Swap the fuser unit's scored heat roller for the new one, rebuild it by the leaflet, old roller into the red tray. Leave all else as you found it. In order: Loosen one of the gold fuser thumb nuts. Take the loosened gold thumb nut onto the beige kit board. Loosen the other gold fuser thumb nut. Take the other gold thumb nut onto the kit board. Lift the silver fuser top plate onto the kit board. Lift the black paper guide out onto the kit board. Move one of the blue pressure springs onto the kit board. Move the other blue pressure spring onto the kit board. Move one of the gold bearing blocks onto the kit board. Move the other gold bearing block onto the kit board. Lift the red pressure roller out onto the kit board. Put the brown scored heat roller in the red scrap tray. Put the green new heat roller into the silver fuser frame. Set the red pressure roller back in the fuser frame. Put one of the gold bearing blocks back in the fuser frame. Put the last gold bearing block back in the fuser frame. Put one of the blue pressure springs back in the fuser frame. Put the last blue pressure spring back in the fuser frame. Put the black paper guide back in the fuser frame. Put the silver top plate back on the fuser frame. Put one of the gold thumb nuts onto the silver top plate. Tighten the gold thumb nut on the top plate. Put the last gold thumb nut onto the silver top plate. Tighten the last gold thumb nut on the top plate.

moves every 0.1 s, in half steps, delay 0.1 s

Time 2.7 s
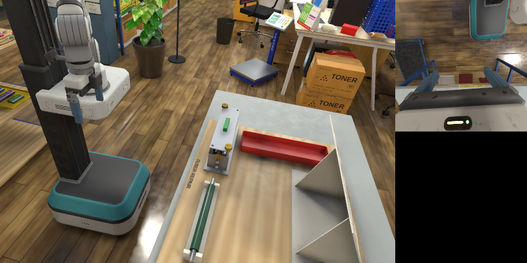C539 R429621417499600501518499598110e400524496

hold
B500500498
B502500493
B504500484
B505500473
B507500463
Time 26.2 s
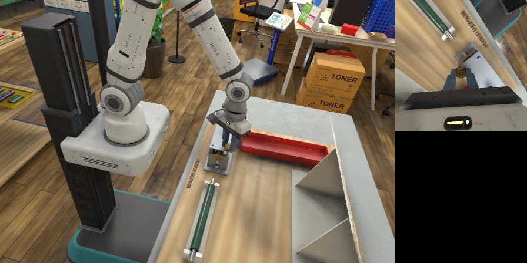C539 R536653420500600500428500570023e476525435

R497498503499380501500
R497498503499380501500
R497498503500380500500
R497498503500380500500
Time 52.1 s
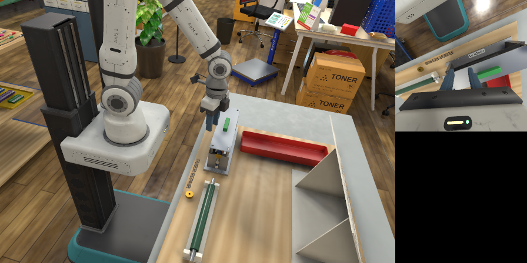C539 R523646440500600499557501582033e458521443

R539496611503552500500
R539498611504554498500
R537500609503556500500
R535502606503558500500
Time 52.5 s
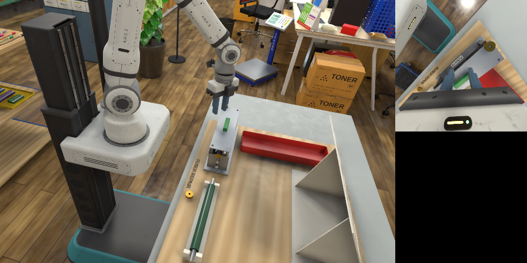C539 R531645463500600499583501556033e465522447

R528504587503554500500
R520504560503548500500
R512504531503530500500
R505502513
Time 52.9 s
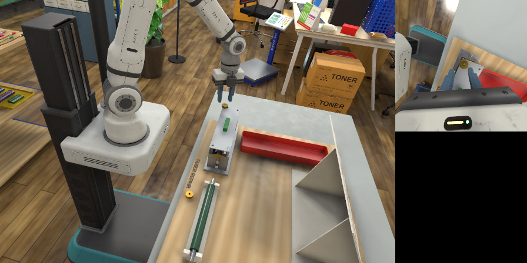C539 R537645481500600499598500517033e473525454

R500500503501502499500
hold
R500500500500500500500
R500502500
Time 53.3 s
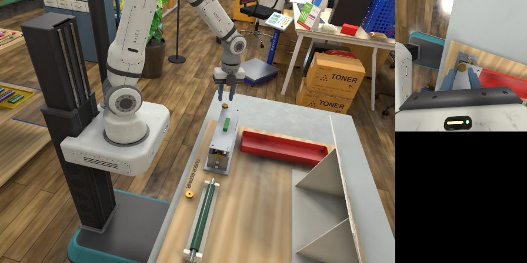C539 R538645482500600500599500515033e473525454

R503512497
R504526496
R506536497
R501538499
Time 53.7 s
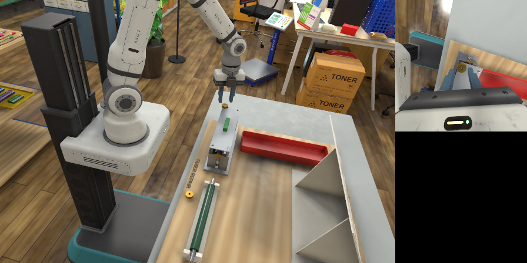C539 R538648481500600500599500515033e475525455

R500528500
R500514500500500500482
R500504500
hold
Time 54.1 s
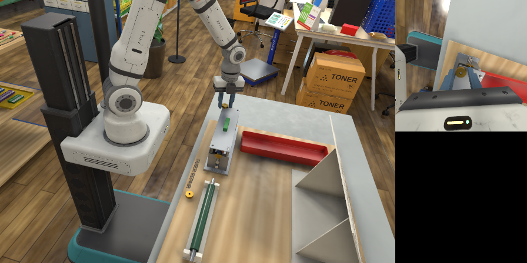C539 R538654481500600500599500515029e480527457

hold
R500500500500498500500
R500500500500462500500
R500500500499416499500
